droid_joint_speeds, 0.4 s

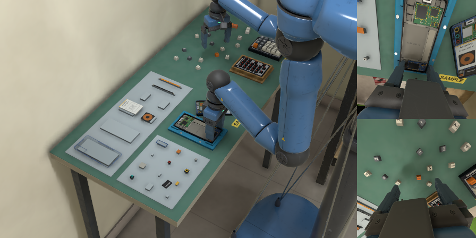R joints 2 26 78 0 -104 28, 589 -235 967, 0 0 -100, -50 -87 0, 94. L joints -14 -15 121 0 -106 18, 333 154 926, 0 0 -100, 8 -100 0, 58. Torso joints 794. Base. Camera -253 1144 2128, 42 -57 -71, -80 -60 0

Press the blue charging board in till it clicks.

[0.00, 0.00, 0.00, 0.00, 0.00, 0.00, 0.00, 0.00, 0.01, -0.01, 0.00, -0.01, 0.00, 0.84, 0.000, 0.000, 0.000, 0.000]
